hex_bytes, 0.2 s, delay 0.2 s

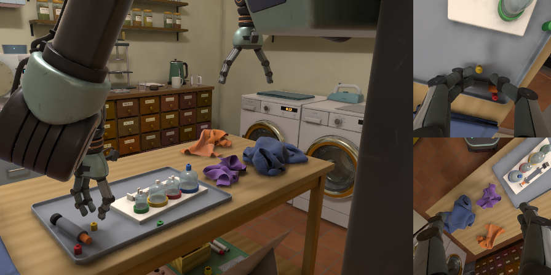R 121 88 986, 0 100 0, -99 0 -17, 126, tips 0 -75 146, 12 74 147, -12 74 147. L -256 372 685, 0 100 0, 85 0 -53, 29, tips 0 23 145, 12 -22 147, -12 -23 147. Base. Camera 429, 0 27 96, 100 -2 0

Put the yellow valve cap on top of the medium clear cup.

8008008008008008000008008008008008008008008008007F67EA8C47FC80187BEAE8007CD7FB80082C7F58008237F6800800800
